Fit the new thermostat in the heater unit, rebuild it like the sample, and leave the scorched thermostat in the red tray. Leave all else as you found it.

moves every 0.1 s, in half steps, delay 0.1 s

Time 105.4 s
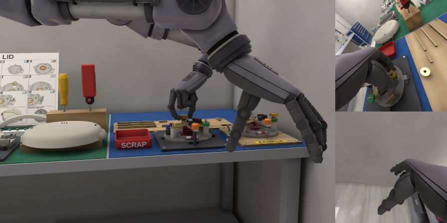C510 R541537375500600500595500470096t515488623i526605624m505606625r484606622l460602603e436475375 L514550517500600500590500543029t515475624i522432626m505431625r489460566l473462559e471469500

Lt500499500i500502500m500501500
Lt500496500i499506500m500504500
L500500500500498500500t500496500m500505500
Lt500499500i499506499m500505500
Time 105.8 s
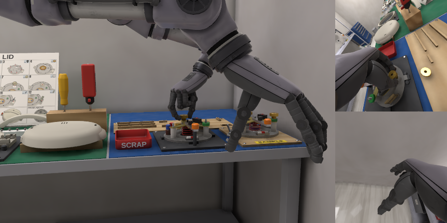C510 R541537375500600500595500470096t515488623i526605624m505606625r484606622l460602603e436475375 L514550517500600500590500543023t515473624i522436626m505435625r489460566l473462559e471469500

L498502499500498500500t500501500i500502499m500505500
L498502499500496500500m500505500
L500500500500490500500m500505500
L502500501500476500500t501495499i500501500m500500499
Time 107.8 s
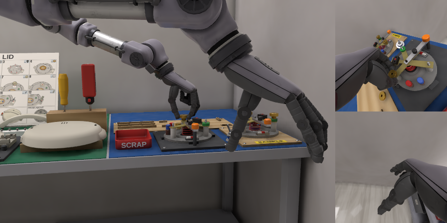C510 R541537375500600500595500470096t515488623i526605624m505606625r484606622l460602603e436475375 L514550517499600499400499495019t514471624i522436626m505438625r488458556l472461551e414474526

L498500499501398498500
L498500499502390501500
L497500500502390501500
L498500499503390500500
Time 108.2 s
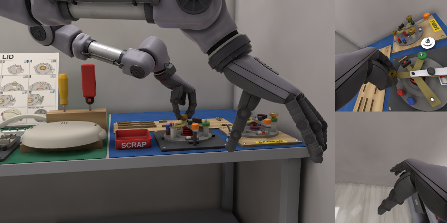C510 R541537375500600500595500470096t515488623i526605624m505606625r484606622l460602603e436475375 L514551517500600499433499426019t515471624i522437625m505438625r488458556l472461551e418484509

L498498499502388501500
L498498499502388501500
L498500499502388501500
L498498499500388503500
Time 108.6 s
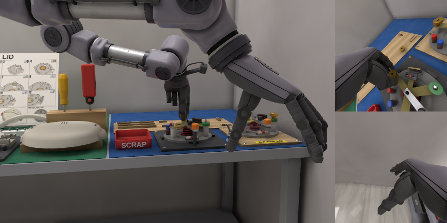C510 R541537375500600500595500470096t515488623i526605624m505606625r484606622l460602603e436475375 L514551518501600499509499400019t515472624i522437625m505439625r488458556l472461551e435487495

L498498499500388503500
L500498497500390503500
L500498497500390503500
L498498499500396503500
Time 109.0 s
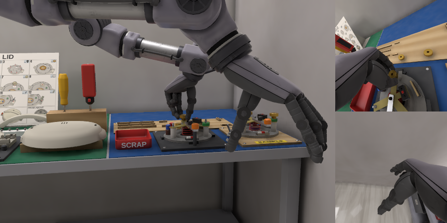C510 R541537375500600500595500470096t515488623i526605624m505606625r484606622l460602603e436475375 L514551517501600500580499439019t515472624i522437625m505439625r488458556l472461551e456481491

L498498499500436503500
L500498500499478502500
hold
hold
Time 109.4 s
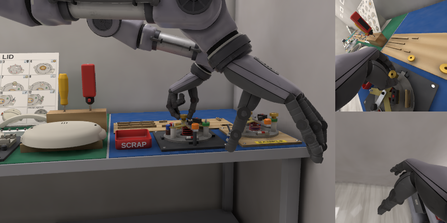C510 R541537375500600500595500470096t515488623i526605624m505606625r484606622l460602603e436475375 L514550517500600500594500465019t515473624i522438625m505439625r488458556l472461551e463477492

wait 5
Lt501494499i500504499m500502499r500499500
L501498498500504500500t500501500i500501500m500501500r500500499
L501498498500514500500i500499500m500499500r500501500
L500498500500528500500r500501500
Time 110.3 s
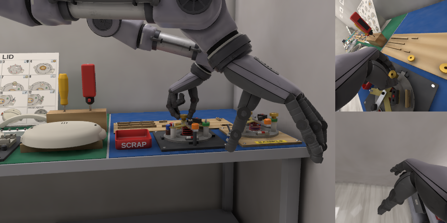C510 R540537375500600500595500470096t515488623i526605624m505606625r484606622l460602603e436475375 L514550517500600500593500462021t515474625i522437626m505439625r488458556l472461551e462478492

L500500500500560500500t500501500i500499500m500499500
L500500500500592500500m500499500
L498502499500604500500t500503500i500497500m500497500
L498502499501610498500t500502500
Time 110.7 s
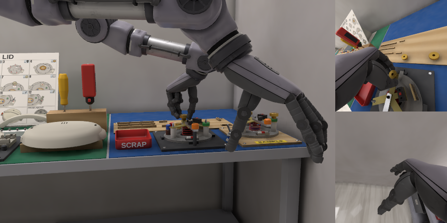C510 R541537375500600500595500470096t515488623i526605624m505606625r484606622l460602603e436475374 L514550517500600499561499421024t515475625i522435626m505437625r488459556l472461551e448484491

L500500500501608498500t500501500
L499500502501612498500t500499500i500498500m500497500r500501504l500501503
L499500502501612498500r500501506l500501504
L499500502500610500500r500500507l500500506
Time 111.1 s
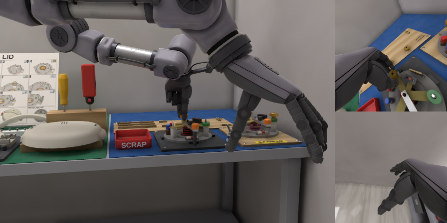C510 R540537375500600500595500470096t515488623i526605624m505606625r484606622l460602603e436475374 L514550517500600500484500401028t515476625i522432626m505433625r488459558l473461553e427487499

L500500500498610499500t500499500m500499500r500500506l500501505
L500500500498610499500l500501504
L500500500498610499500
L500500500498610499500r500500501
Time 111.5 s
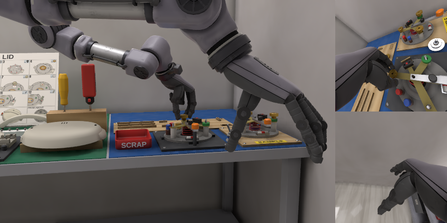C510 R540537375500600500595500470096t515488623i526605624m505606625r484606622l460602603e436475374 L514550517499600501416499445028t515475625i522432626m505432625r489460565l473463559e414480516

L500500503497598498500
L502500501496588499500
L500500503497582500500
L500500503499578502500
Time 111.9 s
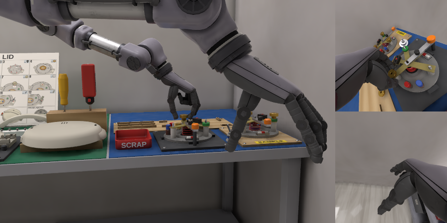C510 R540537375500600500595500470096t515488623i526605624m505606625r484606622l460602603e436475375 L514550517500600501401500515028t515475625i522432626m505432625r489460566l473463559e416470530

L500500503499578502500
L502498501497580500500
L502498501497580500500
L503498500499582502500
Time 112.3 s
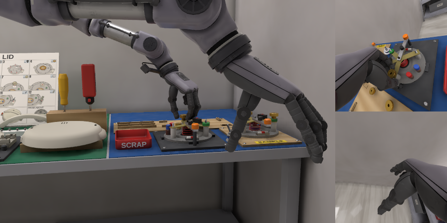C510 R541537375500600500595500470096t515488623i526605624m505606625r484606622l460602603e436475375 L514551518500600501427499568028t515475625i522432626m505432625r489460566l473463559e428463537

L503496500498592503500
L501496498498602503500
L501498498498608503500
L501498498499608504500
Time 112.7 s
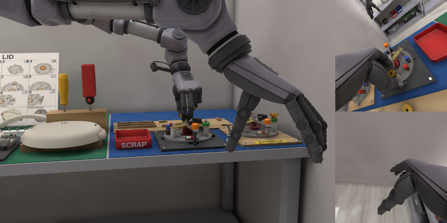C510 R541537375500600500595500470096t515488623i526605624m505606625r484606622l460602603e436475375 L514550518501600501489499599028t515475625i522432626m505432625r489460566l473463559e446467527

L502498497499610504500
L500498497500610503500
L500496497500608503500
L500496497502604504500
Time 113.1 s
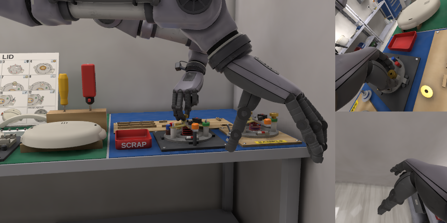C510 R541537375500600500595500470096t515488623i526605624m505606625r484606622l460602603e436475375 L514551518502600500566499575028t515475625i522432626m505432625r489460566l473463559e466469508

L501496496502570504500
hold
hold
hold
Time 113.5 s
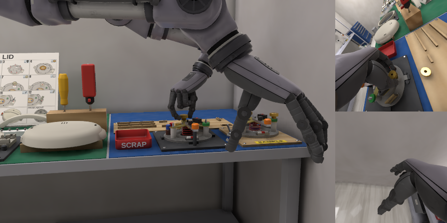C510 R540537375500600500595500470096t515488623i526605624m505606625r484606622l460602603e436475375 L514550518500600500590500543028t515475625i522432626m505432625r489460566l473463559e470469501

hold
hold
Lt500496500i500504500m500503500
Lt500494500i499506500m500505500
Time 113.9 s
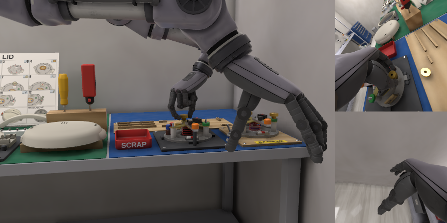C510 R541537375500600500595500470096t515488623i526605624m505606625r484606622l460602603e436475375 L514550517500600500590500543027t515474625i522432626m505433625r489460566l473463559e470469501

Lt500497500m500505500
L500500500500498500500t500500499i499506500m500505500
Li500501499m500505500
L500500500500496500500t500496499i500502499m500501499
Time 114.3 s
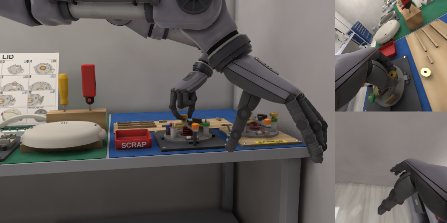C510 R540537375500600500595500470096t515488623i526605624m505606625r484606622l460602603e436475375 L514550517500600500590500544021t515474624i522438626m505438626r489460566l473463559e470469501

L500500500500490500500t501490499i500504499m500501499r500500499l500500499
L500500500500476500500t501485497i499506499m500503498r500500497l500500497
L500500500500442500500t502485496i499507498m500506498
L500502500500410500500t502485496i499508497r500500497l500500498
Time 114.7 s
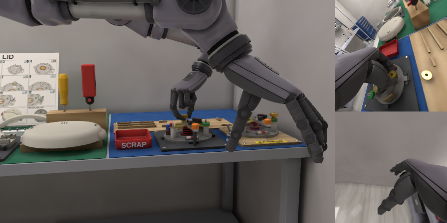C510 R541537374500600500595500470096t515488623i526605624m505606625r484606622l460602603e436475375 L514550517500600501577500563019t514471624i522437626m505437625r489460563l473463557e468469505

L499502502498394499500m500507497r500500497l500500498
L499500502498388499500t502487497l500500498
L499500502498388499500r500500497l500500498
L499500502498390499500
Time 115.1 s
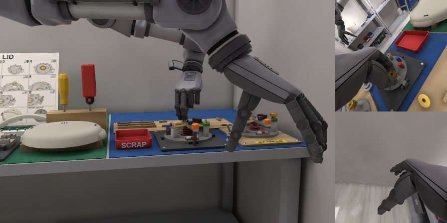C510 R541537375500600500595500470096t515488623i526605624m505606625r484606622l460602603e436475374 L514550517499600501508499600019t514471624i522437625m505438625r489460560l473463554e449468524

L499500502500388497500i499508498r500499497l500499498
L498502503500390497500
L498500503500404497500
L496500502500414497500r500499499l500499499
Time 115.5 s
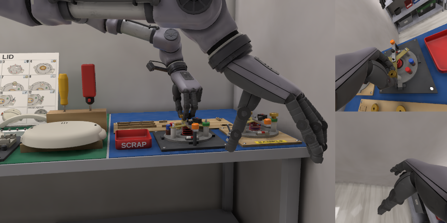C510 R541537374500600500595500470096t515488623i526605624m505606625r484606622l460602603e436475374 L514550517499600501435499576019t514471624i522437626m505437625r488459557l473462552e430463536

L497502500500418497500
L497502500500422497500
L497500500501424498500i499510497r500499499l500499499
L497500500501420498500
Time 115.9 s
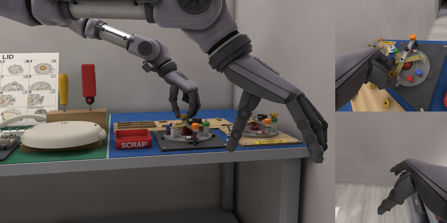C510 R541537375500600500595500470096t515488623i526605624m505606625r484606622l460602603e436475374 L514550517499600499404499527019t515470624i522437626m505437625r488457556l472461551e418469532

L497500500501414498500
L499500502501408498500
L499500502503400500500
L499500502503394500500
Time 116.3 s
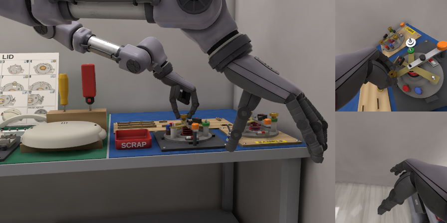C510 R541537375500600500595500470096t515488623i526605624m505606625r484606622l460602603e436475375 L514550517500600499408499461019t515470624i522437626m505437625r488457556l472460551e414479518

L499500502503390500500
L497500500502388501500
L497500500502388501500
L497500500503388502500
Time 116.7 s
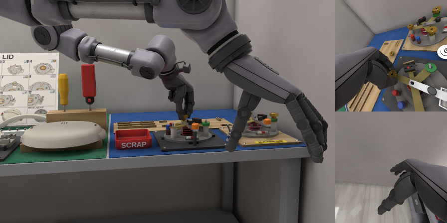C510 R541537375500600500595500470096t515488623i526605624m505606625r484606622l460602603e436475375 L515550517501600498467499406019t515471625i522437626m505437625r488457556l472460551e425487501

L497500500502388504500
L497500500500388503500
L497500500500392503500
L498500499500390503500
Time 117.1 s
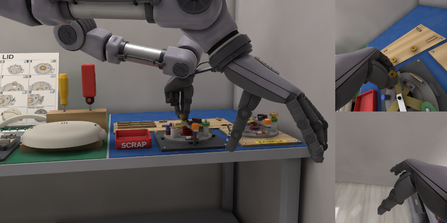C510 R541537375500600500595500470096t515488623i526605624m505606625r484606622l460602603e436475375 L514550517501600499548499412019t515471625i522437626m505438625r488457556l472460551e446485492

L498500499502392501500
L498500499502396501500
L498500499499430502500
L498500499499472502500
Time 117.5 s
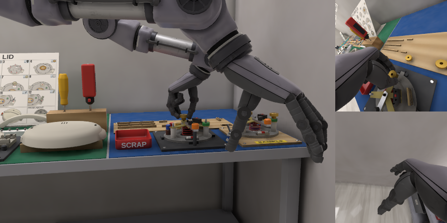C510 R541537375500600500595500470096t515488623i526605624m505606625r484606622l460602603e436475375 L514550517500600500593500463019t515471625i522438626m505438625r488457556l472460551e462478492

hold
hold
L498500499500504500500t501488497i499506498m500504499
L498500499500506500500t500496499i500502499m500502499
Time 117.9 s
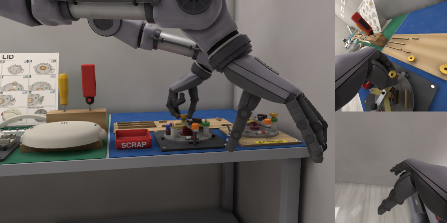C510 R541537375500600500595500470096t515488623i526605624m505606625r484606622l460602603e436475375 L514550517500600500594500465019t515472625i522438626m505438625r488457556l472460551e463477492

L498500499500514500500t500501500i500499500m500500499
L498500499500528500500m500499500
L500500500500562500500i500499500m500499500
L500502500500594500500t499500500m500498500
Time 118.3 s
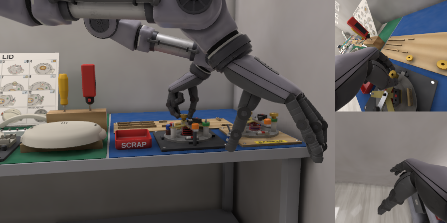C510 R541537375500600500595500470096t515488623i526605624m505606625r484606622l460602603e436475375 L514550517500600500582500443022t515474625i522436626m505437625r488457556l472460551e458480491

L498502499501608498500t500502500i500498500m500497500
L500500500501610498500t500504500i500496500m500496500
L500498500501612498500
L500498500501612498500t500501500i500497500r500501502l500501502
